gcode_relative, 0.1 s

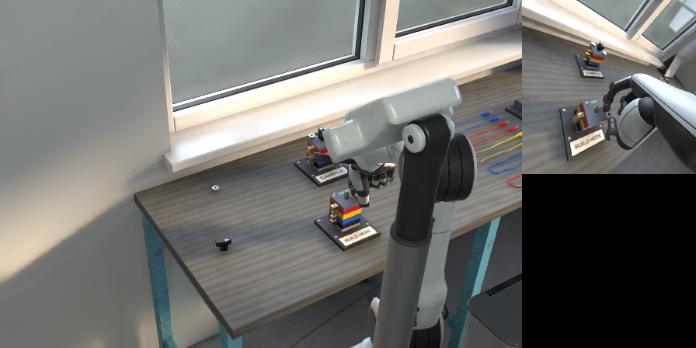R 497 -237 98, 2 -4 -100, 72 -69 4, 0, tips 13 53 155, 37 78 157, 9 63 98, -14 59 89, -30 58 79. Base. Camera -514 641 1128, 70 -41 -59, -50 -86 0

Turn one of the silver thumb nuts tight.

M100 (thumb) 0.9 -0.7 0.1
M100 (index) -1.1 0.2 0.2
